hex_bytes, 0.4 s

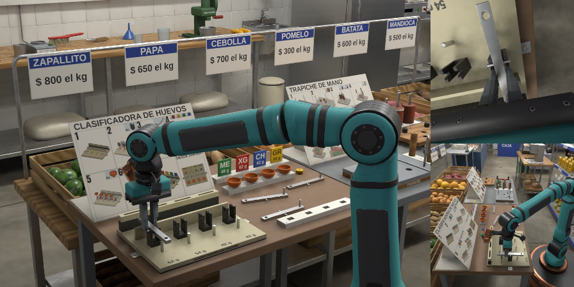R -173 699 1405, -1 100 0, -83 -1 -56, 15. Camera 767, 0 32 95, 100 0 0

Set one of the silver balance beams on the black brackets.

800805811800800800FFF
